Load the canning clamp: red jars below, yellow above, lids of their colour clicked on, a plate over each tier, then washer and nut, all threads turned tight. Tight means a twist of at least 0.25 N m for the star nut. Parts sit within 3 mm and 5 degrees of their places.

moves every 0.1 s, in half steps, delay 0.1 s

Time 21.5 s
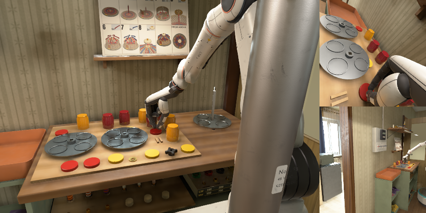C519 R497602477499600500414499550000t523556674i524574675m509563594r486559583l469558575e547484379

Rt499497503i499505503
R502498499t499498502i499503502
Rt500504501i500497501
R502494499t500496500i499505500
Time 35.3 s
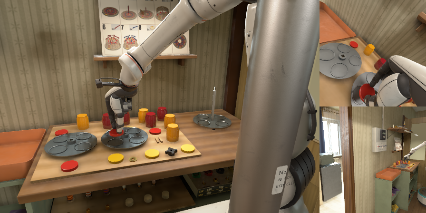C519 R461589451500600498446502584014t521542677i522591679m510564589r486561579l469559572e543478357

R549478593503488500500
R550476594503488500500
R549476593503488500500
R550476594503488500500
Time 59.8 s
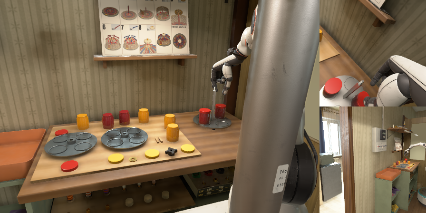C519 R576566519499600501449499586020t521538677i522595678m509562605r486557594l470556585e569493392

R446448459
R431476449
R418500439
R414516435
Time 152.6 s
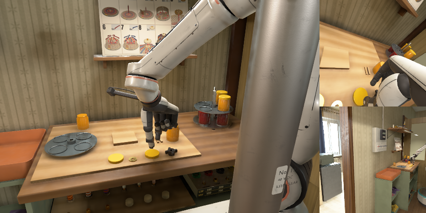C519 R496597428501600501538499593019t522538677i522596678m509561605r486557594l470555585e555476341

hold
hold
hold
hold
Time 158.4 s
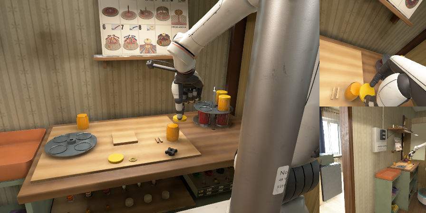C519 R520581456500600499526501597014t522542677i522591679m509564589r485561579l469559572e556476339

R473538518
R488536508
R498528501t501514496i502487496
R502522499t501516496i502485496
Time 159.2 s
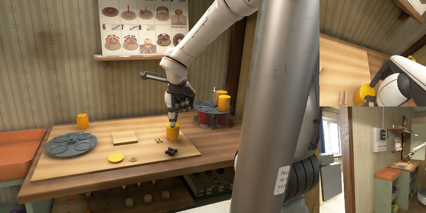C519 R515590459499600500525500597014t521542677i521590678m509564589r485561579l469559572e553476345

Rt502522494i503480494
hold
hold
R502520496
R502508496
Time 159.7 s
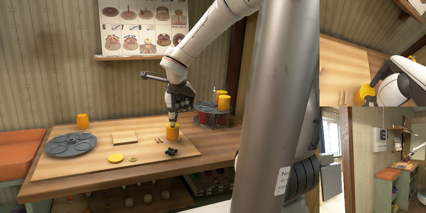C519 R515590459499600500525500597014t521542677i521590678m509564589r485561579l469559572e553476345

R503500497
R503490497
R507476505
R514460517t502520495i503481495
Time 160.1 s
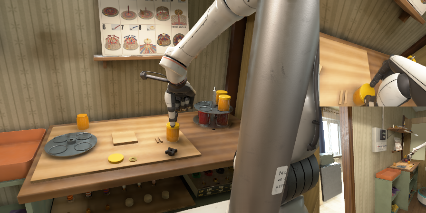C519 R515589459499600499525501597014t521542677i521591679m509564589r485561579l469559572e554476344

R533452538t502521494i503479494
R548448559t502518495i503482494
R560446572500496500500t502520494i504480493
R564448577502494499500t502521494i504479493
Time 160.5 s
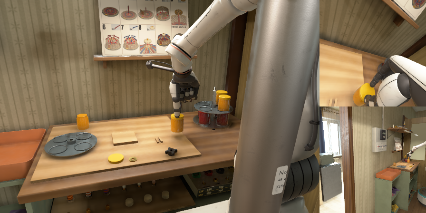C519 R523579469499600499524502597014t522543677i521591679m509564589r485561579l469559572e553476347

R564450574502490499500
R564448577503486500500
R566454578503482500500
R567460583503480500500
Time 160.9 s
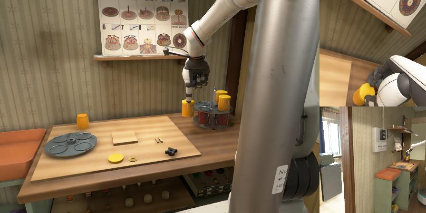C519 R535569484499600498517502599014t522543677i522591679m509564589r485561579l469559572e553477353

R562472584503480500500
R561480585503478500500
R556486586502478499500
R552490584503482500500
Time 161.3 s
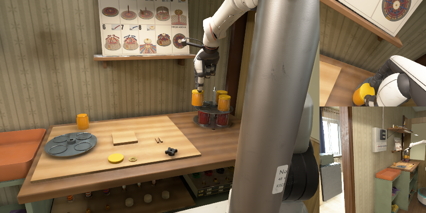C519 R550563505499600498499502600014t522543677i522591679m509564589r485561579l469559572e556482374

R541494578503484500500
R534496569503488500500
R525496556503492500500
R516496539503496500500
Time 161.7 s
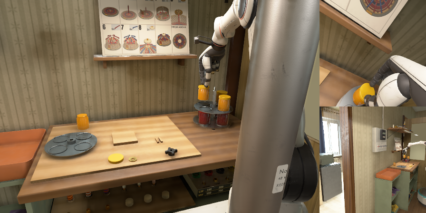C519 R559562522499600498487502599014t522543677i522591679m509564589r485561579l469559572e560490389

R507496520
R501496504503500500500
hold
hold
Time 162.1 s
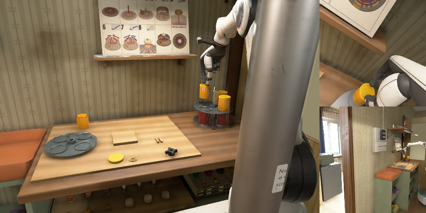C519 R560562526498600499486501599014t522543677i522591679m509564589r485561579l469559572e560492392

hold
hold
R497496497
hold
hold
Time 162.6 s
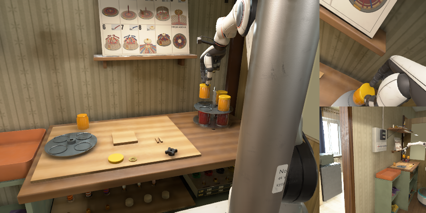C519 R560561526498600499486501599014t522543677i522591679m509564589r485561579l469559572e560492392

hold
R500512497502500499500
R500528497
R499534496
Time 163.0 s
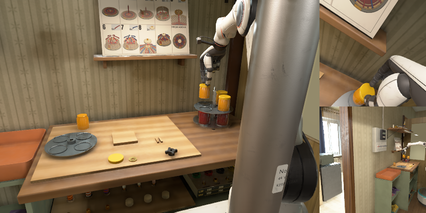C519 R560564526499600500486500599014t522543677i522591679m509564589r485561579l469559572e560492392

R500528497
R502520496
R503512497
R502504499
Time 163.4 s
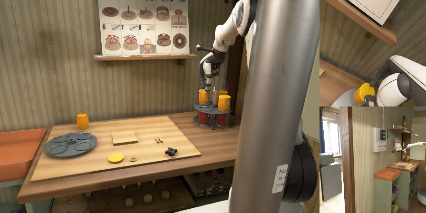C519 R560570526499600500486500599014t522543677i522591679m509564589r485561579l469559572e560492392

hold
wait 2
R500500497t501519494i502481494m500500501r500500501l501499501
Rt501510497i501490497m500500503r500500504l501499502
Rt500499499i500500499m500498509r500497510l501497507
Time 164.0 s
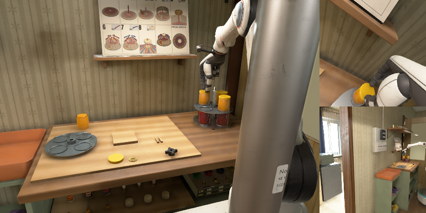C519 R560570526499600500486500599014t521543677i522591679m509564589r485561580l469559573e560492392

Rt500496500i500504500m500498514r500497512l501497511
Rt500495500
Rt500495500i499504500m500500507r500499504
Rt500496500r500499502l501500502
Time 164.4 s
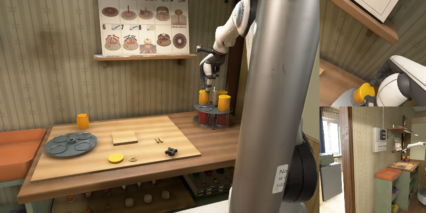C519 R560570526499600500486500599018t521539676i522595678m509561603r486558592l469556584e560492392

Rt500497500
hold
Rt500503500i500497500l500500499
Rt501511498i501491498m500500497r500501497l500501497
R500496497t501517496i502484496m500500495r500500496l501500496
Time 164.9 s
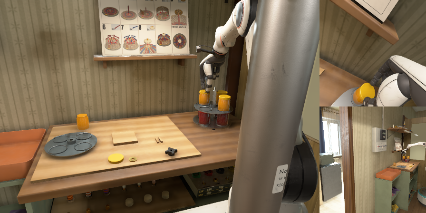C519 R560570526499600500486500599019t521538676i522595678m509561605r486557594l470555584e560492392

R500496497t501515496r500500496l501501496
R500492497t501509498i501491498m500500495r500500496l501501496
R498484494t500503499i500497499m500500496r500501496l501501496
R494472487t500501500i500499500m500500496r500501496l500501497
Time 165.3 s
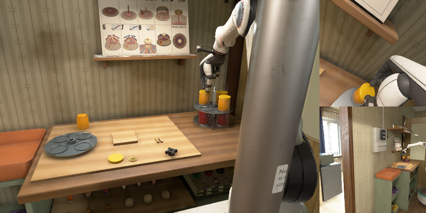C519 R560570526499600500486500599014t522542676i522592677m509562598r486557588l470557579e560492392

R485472468m500501497r500501497l500501497
R477482446t499495501i499504501m499501506r500500506l500500505
R468494433l500499505
R462496427t500496501
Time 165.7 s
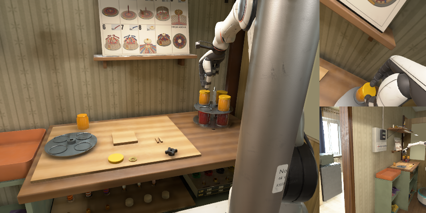C519 R556566518499600500486500599016t521540676i522594678m509562599r486557589l470557579e558485382

R457502421m500500503r500500503l500500502
R453512413m500500503l500500502
R449520411m500500503
R445524410r500500501l501499501
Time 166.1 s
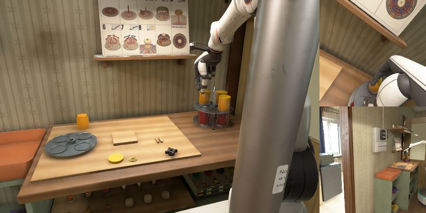C519 R547568500499600501486499599020t521538677i521595678m509562604r486557593l469557583e555479365

R444524411l501499501
R441526411m500500501
R439526415
R435526416
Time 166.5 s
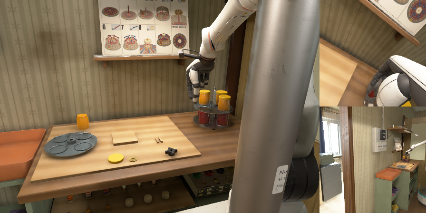C519 R534573481500600501486499599020t521538677i521595678m509562605r486557594l470556584e554476349

R433524420
R433524423
R429526421
R429526424i501499500
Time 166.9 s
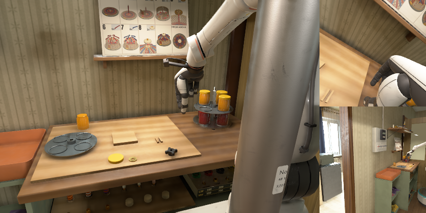C519 R522578466500600501487499599020t521538677i521595678m509561605r486557594l470556584e555476340

R424526425m499500500
R423526429
R422526432
R420528432
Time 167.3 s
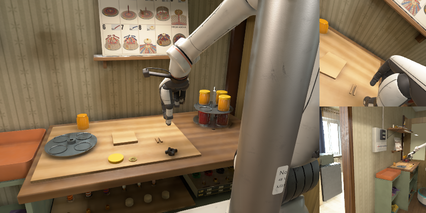C519 R506584449500600501487499599019t521538677i523595678m508561605r486557594l470556584e559476334

R418526436
R416528438
R413528440
R413526443
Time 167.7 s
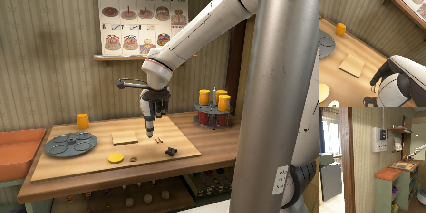C519 R486591433501600501487500599019t521538677i523595678m508561605r486557594l470556584e558476339

R416526446
R418526449
R432520461
R451514471
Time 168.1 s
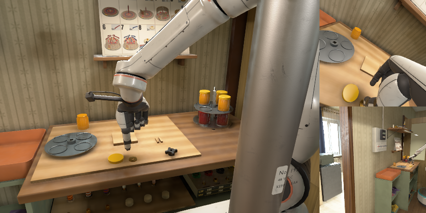C519 R470596423501600500487500599019t521538677i523595678m508561605r486557594l470556584e552476344

R473508484
R490502495
hold
R503498500
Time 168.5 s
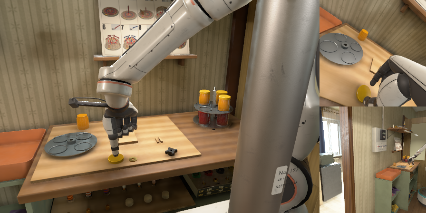C519 R462598419501600500487500599019t521538677i523595678m508561605r486557594l470556584e547476346

hold
R504508502
R504524505
R503534503
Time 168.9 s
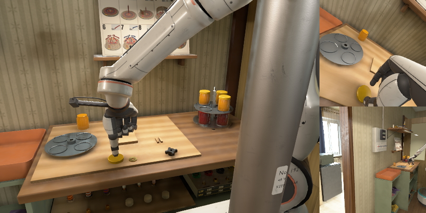C519 R463599419500600499486501599019t521538677i523595678m508561605r486557594l470556584e546477347

R503530500m499500500
R503520500
hold
R503502500i500501500
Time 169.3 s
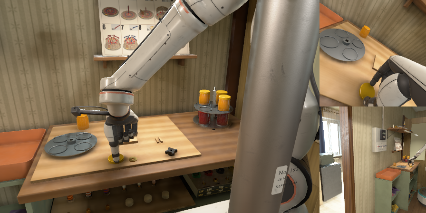C519 R463605420500600499486501599019t521538677i523594678m507561605r486557594l470556584e543477348

Rm499500500
hold
Rt500506500i500497500
Rm500500501
Rt500506500m501500500
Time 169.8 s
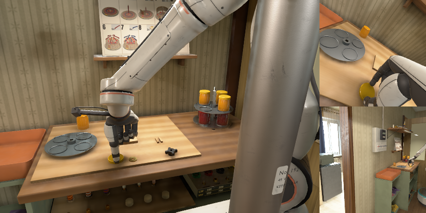C519 R463605420500600500486500599017t522539677i523594678m507561605r486557594l470556584e543477348

Rt500506500i499496500
Rt500507499
Rt500507499i499501499
Rt500503499i499497499m501501501
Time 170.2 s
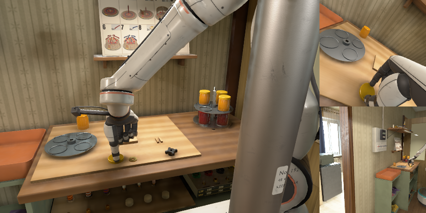C519 R463605420500600499486501599013t521544677i522594678m508562605r486557594l470556584e543477348

Rt501509498i500490498m501501499r500500498l500500499
Rt502516495i502483496m501500495r500500496l500500496
Rt503521494i503479494r500500496l501501496
Rm500500495r500500496l501501496
Rt502521494m500500495r500500496l501501497
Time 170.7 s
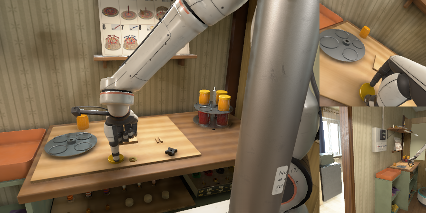C519 R463605420500600500486500599013t521544677i522593678m509562600r486557589l470557580e543477348

Rr500500496l500501497
R503502500m500500496r500501496l500501497
Rm500500496r500501496l500501497
hold
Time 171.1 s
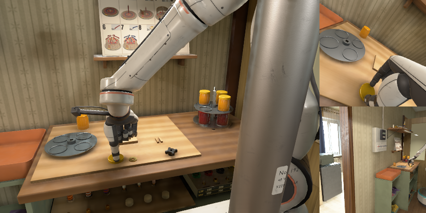C519 R463605420500600500486500599013t521543677i522592678m509562594r486558584l470558576e543477348

R504498499m500500496r499501496l500501497
R504496499
R500486503t502519495i502482495m500501497r499501497l500501498
R495472510t501513497i501488497m500502498r500502498
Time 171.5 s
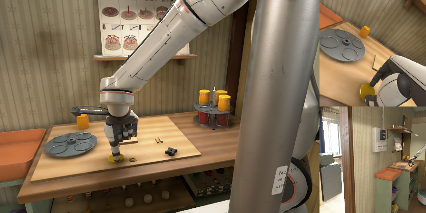C519 R463604420500600499487501599013t521543677i522592678m510562591r486558581l469559573e543477348

R483462526t501511497i501490497
R466464546r500502499
R452466563
R444468573
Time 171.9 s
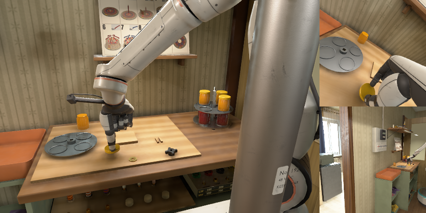C519 R457597427500600499486501599014t521544677i521593678m510564589r486560579l469560572e542477349

R441466578
R441468578t502512497i502488498
R439466579501500502500t502514496i502486497
R441466578t502515496i502484496
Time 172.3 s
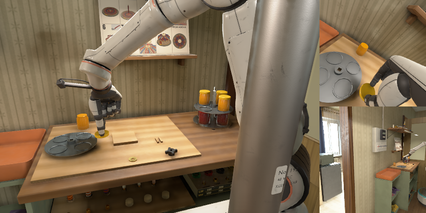C519 R441589446501600498486502599014t521544677i522593679m510564589r486561579l469560572e528482361

R442466577t502517495i502483495
R441466578t502519494i503481494
R444468576t502521494i503479494
R447470570
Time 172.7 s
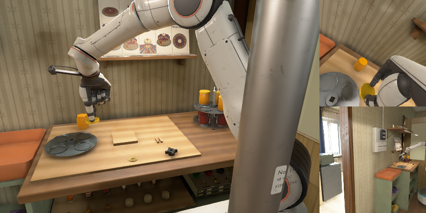C519 R428583463501600498486502599014t521544677i521593679m510564589r486561579l469560572e516491371

R455474558
R470480542
R486488523
R495492510t502518495i503482495
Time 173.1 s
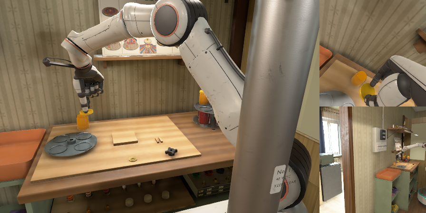C519 R421579473501600498486502599013t521544677i521593679m510564589r486561579l469560572e510498378

R500496500t502516495i503484495
Rt501510497i501489497
Ri501489497
hold
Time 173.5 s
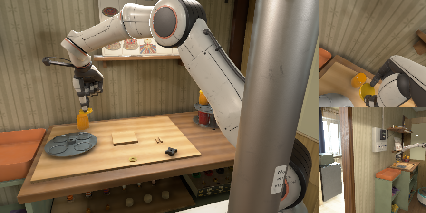C519 R420579473500600499486501599014t521543677i521592678m510564589r486561579l469560572e510498378

hold
R504496499
hold
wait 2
R492504512
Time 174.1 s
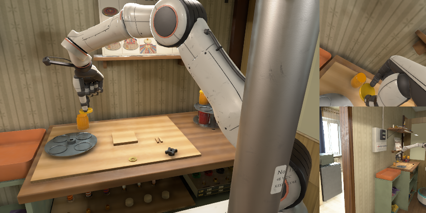C519 R421579473500600499486501599014t521543677i521592678m510564589r486561579l469560572e510497378

R481510530
R468518549
R462522557
R467528547
